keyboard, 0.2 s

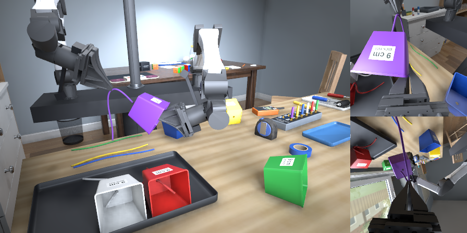R -196 145 669, 91 42 6, 9 -32 94, 1. L -63 239 685, -94 34 1, 2 1 100, 1. Camera 364, -1 34 94, 100 3 0

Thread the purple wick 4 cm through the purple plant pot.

R> x1 L> x1
